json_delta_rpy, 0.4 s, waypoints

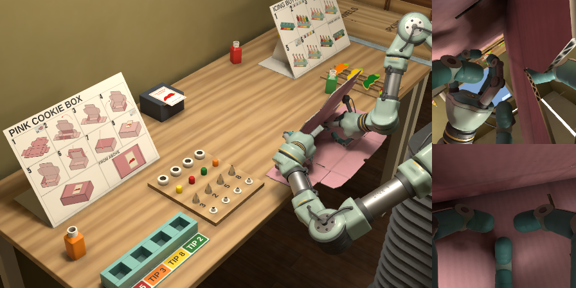R 522 34 34, 81 -4 -59, -33 -85 -41, 22, tips 0 -19 133, 17 9 132, -16 9 133. L 512 171 70, 38 -87 -31, 93 37 9, 44, tips 0 30 133, 26 -15 133, -26 -15 132. Base. Camera -359 1406 1123, 59 -56 -59, -68 -73 1

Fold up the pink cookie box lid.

{"right": {"position": {"x": 0.4, "y": 0.4, "z": -6.3}, "rotation": {"roll": -0.2, "pitch": -1.1, "yaw": -0.1}, "grip": 0.22, "thumb": {"thumb_x": 0.0, "thumb_y": -0.1, "thumb_z": 0.7}, "index": {"index_x": 0.2, "index_y": 0.7, "index_z": 0.4}, "middle": {"middle_x": -13.9, "middle_y": 6.8, "middle_z": 5.4}}, "left": {"position": {"x": 9.6, "y": 1.8, "z": 3.1}, "rotation": {"roll": -0.5, "pitch": 6.6, "yaw": 0.7}, "grip": 0.29, "thumb": {"thumb_x": 0.0, "thumb_y": -4.2, "thumb_z": -1.0}, "index": {"index_x": 0.3, "index_y": -0.1, "index_z": 0.1}, "middle": {"middle_x": -0.3, "middle_y": -0.1, "middle_z": 0.3}}, "base": {"forward": -0.1, "left": 0.1, "turn_left": 0.0}}
